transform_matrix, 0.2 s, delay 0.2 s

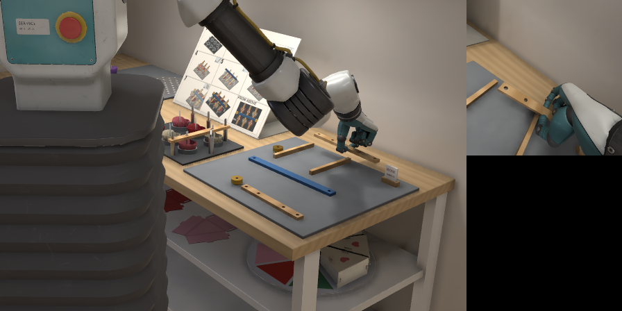R 410 -590 838, 8 9 -99, 67 -74 -1, 5, tips 18 33 106, 19 60 108, 7 45 63, -10 42 56, -22 41 51. Base. Camera -1097 -270 1447, 92 -2 -38, -1 -100 1
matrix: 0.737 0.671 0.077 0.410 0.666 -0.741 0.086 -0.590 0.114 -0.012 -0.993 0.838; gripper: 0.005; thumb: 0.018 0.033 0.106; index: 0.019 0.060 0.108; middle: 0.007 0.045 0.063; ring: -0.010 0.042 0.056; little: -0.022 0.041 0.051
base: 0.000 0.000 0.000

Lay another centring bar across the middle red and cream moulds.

matrix: 0.523 0.851 0.041 0.441 0.847 -0.524 0.082 -0.511 0.092 -0.008 -0.996 0.857; gripper: 0.000; thumb: 0.019 0.038 0.103; index: 0.020 0.052 0.104; ring: -0.011 0.042 0.056; little: -0.021 0.041 0.052
